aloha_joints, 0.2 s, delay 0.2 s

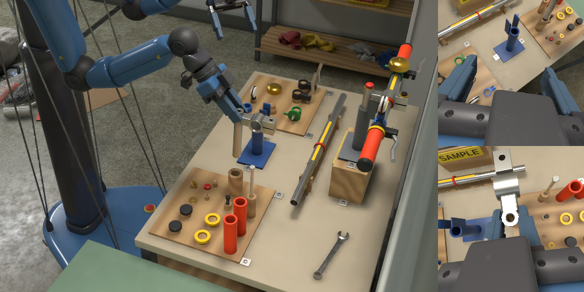R joints -9 7 114 -5 -82 6, 589 -157 243, 64 1 -77, 2 -100 1, 23. L joints 7 -6 136 35 -94 -36, 464 130 304, 53 -52 -67, -69 -72 0, 94. Torso joints 834. Base. Camera 1016 -1218 1088, -32 70 -64, 91 40 -1
[0.115, -0.099, 2.376, 0.615, -1.646, -0.625, 1.00, -0.158, 0.120, 1.993, -0.095, -1.430, 0.113, 0.25, 0.834, 0.000, 0.000, 0.000]

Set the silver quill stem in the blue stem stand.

[0.114, -0.100, 2.378, 0.614, -1.646, -0.624, 1.00, -0.429, 0.215, 1.984, -0.269, -1.590, 0.307, 0.00, 0.834, 0.000, 0.000, 0.000]
